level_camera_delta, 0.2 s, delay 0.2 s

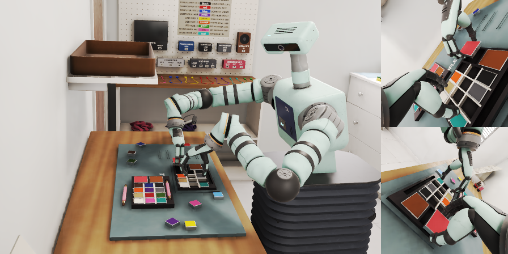R -14 574 1368, -1 100 1, 11 1 -99, 43, tips 13 9 105, 18 65 106, 3 65 105. L 43 567 1246, -1 100 -2, 100 1 -8, 46, tips 13 -10 105, 18 -69 105, 3 -69 105. Base. Camera 626, 2 31 95, 100 -5 0

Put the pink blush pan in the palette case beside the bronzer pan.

R511504493500498499485t500504500i500497500m500499500 L472500387500534499500t500501500i500500500m500500500 B500500500
